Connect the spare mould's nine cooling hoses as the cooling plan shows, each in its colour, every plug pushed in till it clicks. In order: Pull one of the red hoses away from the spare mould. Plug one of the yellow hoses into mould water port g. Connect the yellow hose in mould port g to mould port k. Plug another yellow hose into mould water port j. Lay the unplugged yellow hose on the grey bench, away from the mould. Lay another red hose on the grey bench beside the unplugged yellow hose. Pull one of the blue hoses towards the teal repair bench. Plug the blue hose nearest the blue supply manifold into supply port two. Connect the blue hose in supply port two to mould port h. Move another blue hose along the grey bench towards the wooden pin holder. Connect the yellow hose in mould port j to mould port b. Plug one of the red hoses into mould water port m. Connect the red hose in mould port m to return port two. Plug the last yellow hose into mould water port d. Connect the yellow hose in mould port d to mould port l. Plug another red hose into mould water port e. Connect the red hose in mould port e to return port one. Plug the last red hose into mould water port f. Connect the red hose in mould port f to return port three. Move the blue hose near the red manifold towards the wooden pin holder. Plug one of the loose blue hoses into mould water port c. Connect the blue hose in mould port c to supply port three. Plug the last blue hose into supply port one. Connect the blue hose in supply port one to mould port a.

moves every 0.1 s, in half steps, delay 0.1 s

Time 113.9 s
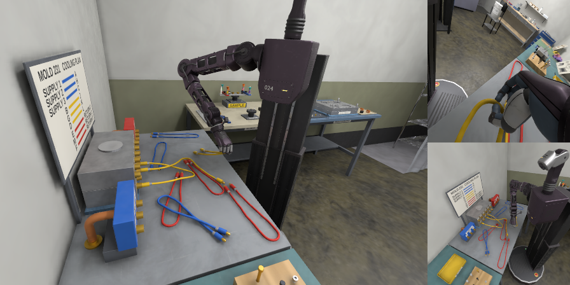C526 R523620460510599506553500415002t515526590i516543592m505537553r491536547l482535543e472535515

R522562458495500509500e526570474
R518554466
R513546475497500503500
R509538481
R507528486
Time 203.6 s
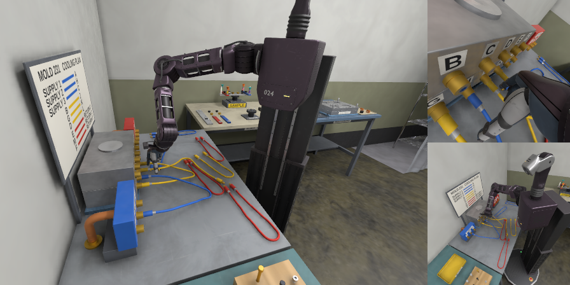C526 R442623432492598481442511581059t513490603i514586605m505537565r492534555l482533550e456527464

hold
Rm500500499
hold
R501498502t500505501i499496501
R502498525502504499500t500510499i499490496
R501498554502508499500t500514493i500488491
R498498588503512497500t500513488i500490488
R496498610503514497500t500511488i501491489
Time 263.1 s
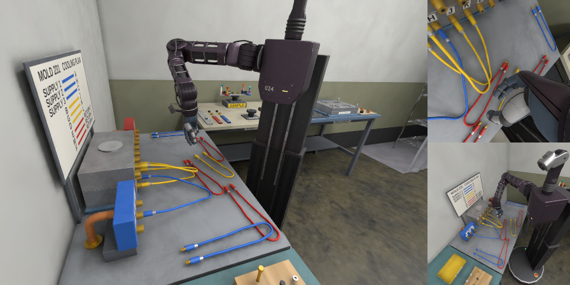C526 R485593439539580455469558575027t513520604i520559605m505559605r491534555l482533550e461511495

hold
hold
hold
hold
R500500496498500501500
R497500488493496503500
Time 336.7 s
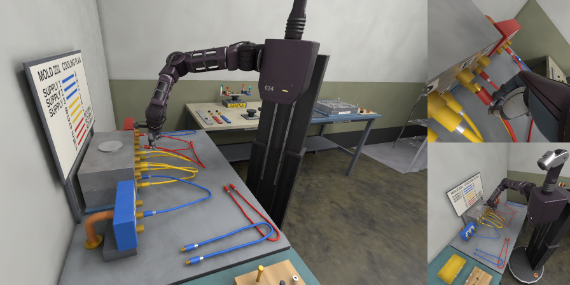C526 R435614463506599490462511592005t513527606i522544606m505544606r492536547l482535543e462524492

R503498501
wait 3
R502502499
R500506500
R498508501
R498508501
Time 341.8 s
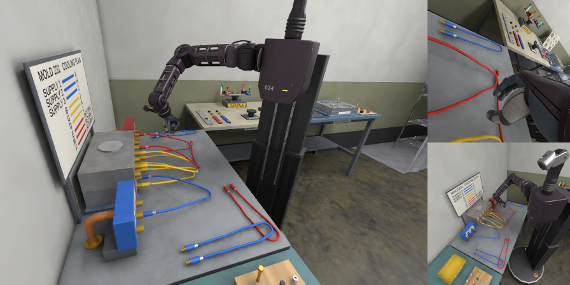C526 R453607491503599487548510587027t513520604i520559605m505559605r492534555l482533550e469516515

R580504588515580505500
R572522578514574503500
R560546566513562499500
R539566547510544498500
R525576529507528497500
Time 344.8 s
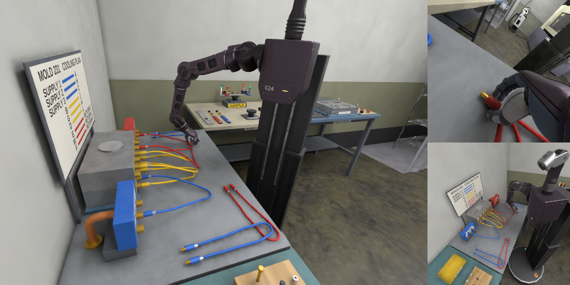C526 R475640528498600508599501512026t513520604i520559605m505558605r492534555l482532550e471533513

R503500471
R503502481
hold
hold
R500500496m500502501
R502500495
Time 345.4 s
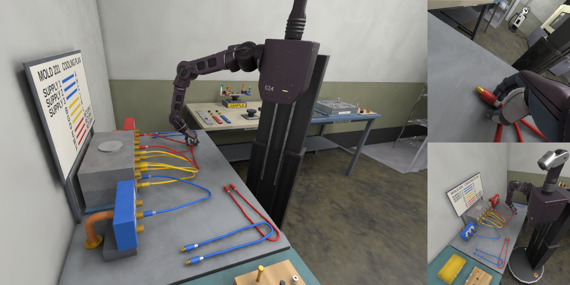C526 R475640524498600508599501512026t513520604i520559605m505558605r492534555l482532550e470533512

R504500490t499499500
R508500484
R507500486t499500500
Rm500502502
hold
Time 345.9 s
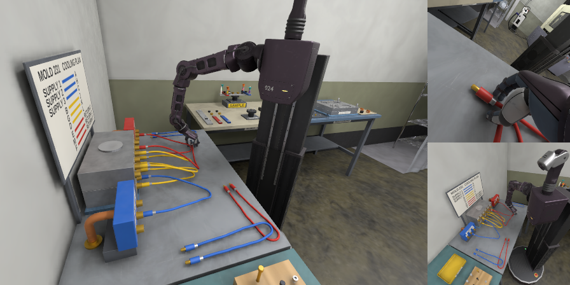C526 R476640522498600508599501512028t513519605i520559605m505558605r492534555l482532550e470532512

Rt499502500m500503502
hold
R503502497t499502500
R503504497t500506500i500496501m500496501
Ri500496500m500495500
Rt500506500i500495500m500495500
Rt499505500i500494500m500495500
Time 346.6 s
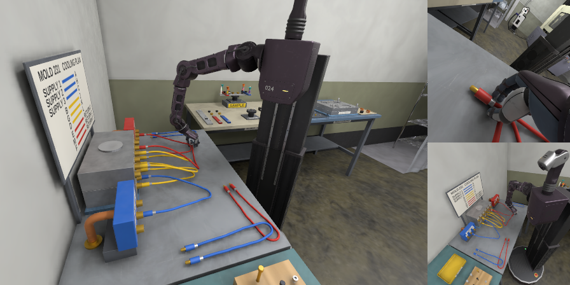C526 R477640522498600508599501512019t513524605i520556605m505554605r492534555l482532550e470532512

Rt499505500m500495500
Rt499505500i500494500
Rt500506500i500493500m500496501
R501502497t500507499i500493499m500496500
Rt500502499i499499499m500495500
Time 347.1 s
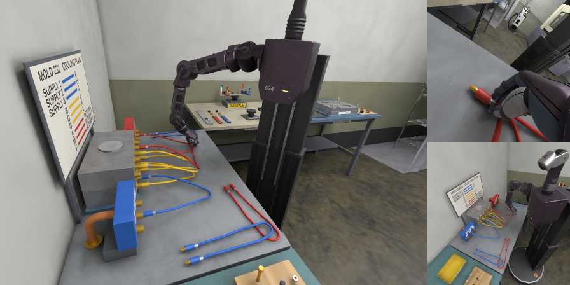C526 R476640522498600508599501512009t513527606i521548606m506548605r492534555l482532550e470532512

Rm500495500
Rm500495500
Rt500504499m500499500
Rt501514496i499495499m499497498r500500499
Rt502522492i499491497m499493496r500500497l500500498
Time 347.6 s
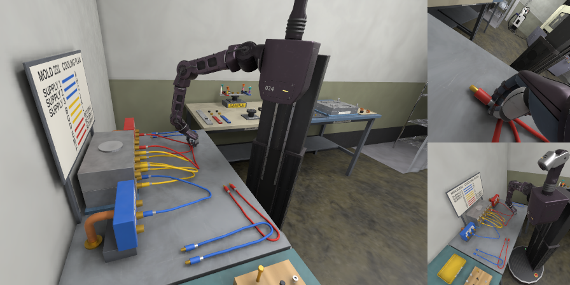C526 R477640522498600508599501512008t513526605i520548605m506546605r492534555l482532550e470532512

Rt503527488i498488495m499489494l501500498
Rt503526489
R500496500501500502500r500500498l501500498
R508484508500498511500r500500498
R514468514499496518500t501522491i498491496m497490496r500500498l500500498
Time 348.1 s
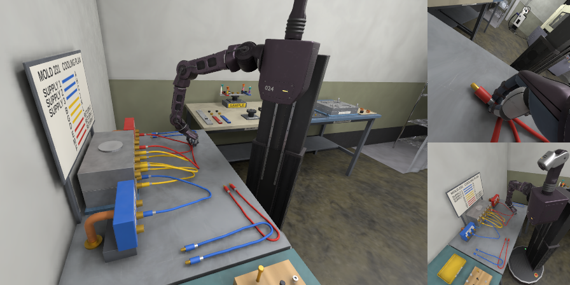C526 R476640522497600508599502513005t514529605i520547605m508547605r492534552l483532547e470532512

R512446514497492514500t501520492i498492497m497491496r500500498l500500498
R501426513499486507500t501522491i498490496m497490495r500500498
R486418508503480503500t502524490i498489496m498489495r500500498l500501498
R469420504508474503500t503525489m499489494
R442444500504458500500t503525489r500501498
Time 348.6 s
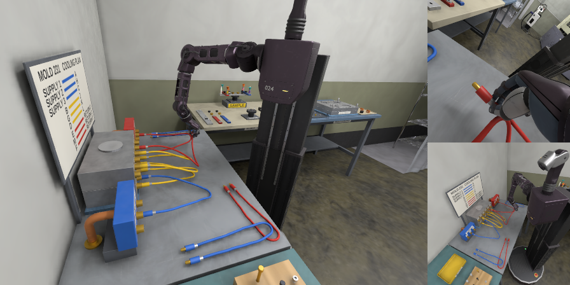C526 R476623525486599507596512525005t513530605i520547605m505546605r492534549l482533544e474515524

R417470498499444498500i498489495l500501499
R407488495496436495500
R410492492494434496500i497488495r499501499
R417494487497434497500l500501499
R421494483497434499500
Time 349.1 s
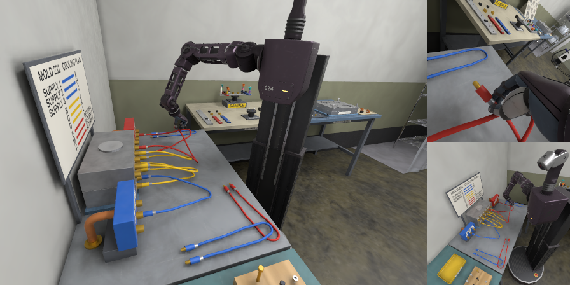C526 R454617525487599497570511570005t514530605i520547605m508546605r492535547l482534543e474513524

R425496477499434498500r500501500
R430498473500434500500
R438500472500436500500
R445500471500436500500
R452500468501436502500
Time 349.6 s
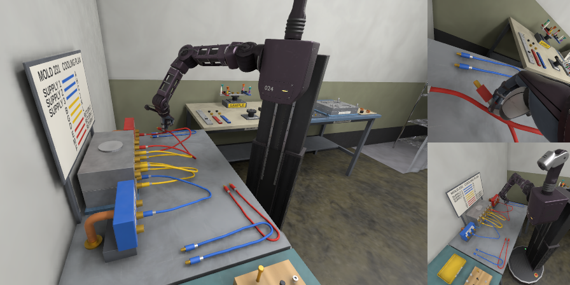C526 R435616519493599490518511598005t514530605i519547605m508546605r492536547l482535542e471517520

R458500468501436502500
R462502466500434500500
R464506465500438500500
R465516469503456497500
R468528474503474492500
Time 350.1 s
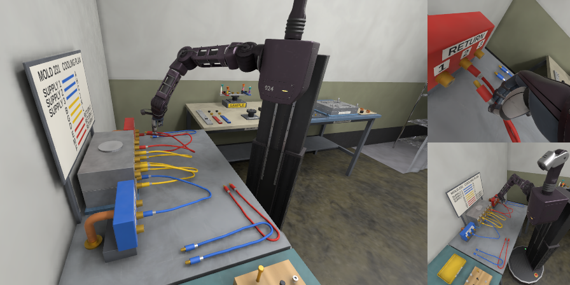C526 R424617511500599488462511592005t515530605i519547605m508546605r492536547l482535542e470519518

R478528483503490492500
R485522489504496494500
R493510494t501522491i498489496m497490496
Rt500515495i499493498m497494498
Rt499513496i499494498m497495498
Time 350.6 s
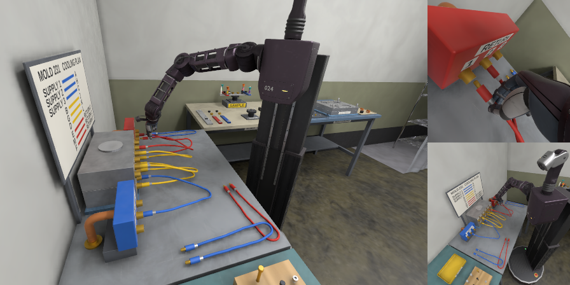C526 R420623507507599491455511589005t514529605i519547605m507546605r492536547l482535542e468526510

hold
R502500499
Rm500494498
hold
hold
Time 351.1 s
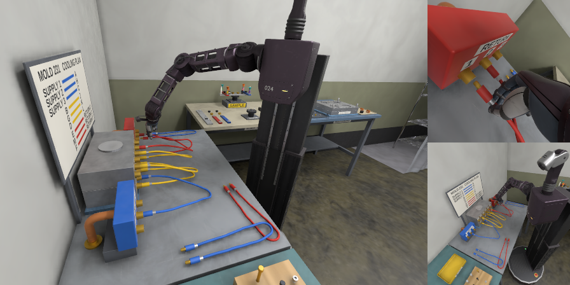C526 R420623507506599491455511589006t513529605i519548606m505546605r492536547l482535542e468526510

hold
R501500497
R500502496
R498502494
R495500493
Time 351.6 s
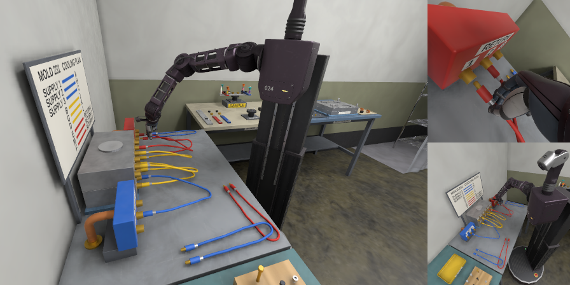C526 R419624507506599491455511589006t514529605i519547605m506546605r492536547l482535542e468526510

R493498494
R491498495
hold
Rt500516495i499493498m499494497
R499498498t501518493i499492497m499493496
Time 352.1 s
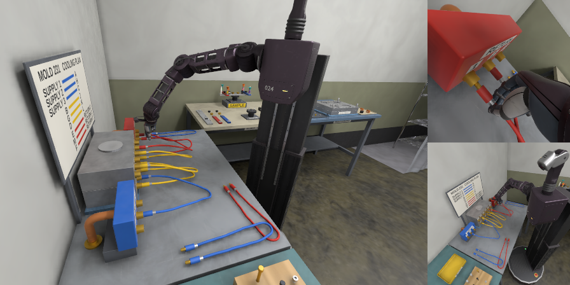C526 R418624506507599491455511589006t514529605i519547605m506545605r492536547l482535542e467527509

Rt501521492i499491496m499492495
R497498497t502524491i498489496m499490495
R489496494499496498500t502526489i498488495m499489494
R481496491501492497500t502527488
R476496488501492497500m500488494
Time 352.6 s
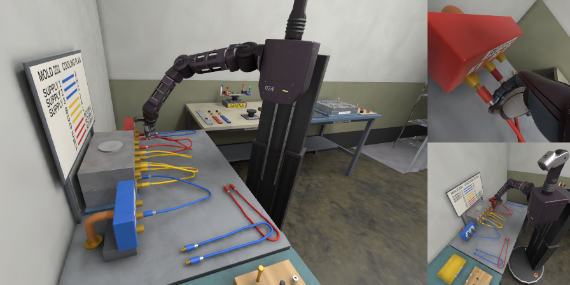C526 R417623506508599492454511588005t513529605i519547606m504545605r492536547l482535542e467528508

R477498486
R473498483
R472498479m504489494
R477500481
hold
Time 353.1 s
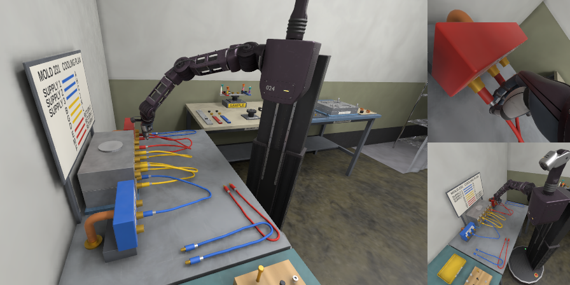C526 R414623506510599493452511587005t511529605i519546605m504545605r492536547l482535542e467530505

hold
R480498484497500503500
hold
hold
R486498486498500501500i498489495
R494500490500500500500t503520492i499494497m497494496r500500501l500500501
